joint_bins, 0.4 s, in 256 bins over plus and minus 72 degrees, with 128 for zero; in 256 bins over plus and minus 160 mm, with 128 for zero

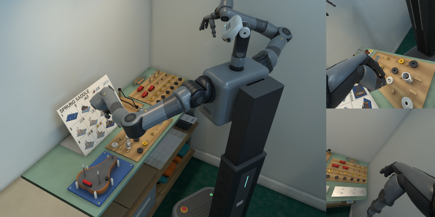R joints 61 87 -32 123 80 -85 53, 551 -253 498, 0 0 -100, 100 0 0, 96, tips 17 -13 122, 29 106 123, 6 107 125, -18 107 121. L joints 1 74 -9 96 112 -80 -86, 422 411 137, -2 -4 -100, -1 100 -4, 8, tips 18 -35 124, 25 -58 125, 6 -60 124, -14 -43 56. Torso joints 756. Base. Camera -789 953 1287, 65 -44 -62, -54 -84 3

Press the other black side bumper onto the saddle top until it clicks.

128 128 128 128 128 128 128 255 128 128 128 128 128 128 128 128 128 128 128 128 127 130 131 130 130 127 130 0 127 128 128 128 128 128 128 128 128 128 128 128 128 128 128 128
